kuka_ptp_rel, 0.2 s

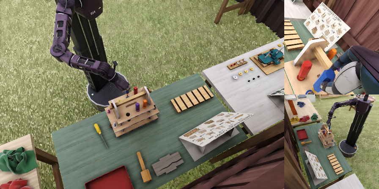R joints 63 55 -68 79 74 -47 23, 602 -275 359, 0 22 -97, 100 6 2, 12, tips 13 22 105, 13 55 105, 5 38 53, -8 36 47, -18 35 43. Torso joints 941. Base. Camera 1025 -688 1300, -29 40 -87, 79 61 1

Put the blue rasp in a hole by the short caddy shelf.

PTP_REL {A1 -2.25, A2 -1.08, A3 -0.18, A4 -1.99, A5 -0.40, A6 2.64, A7 -1.05}
GRIP(0.0)
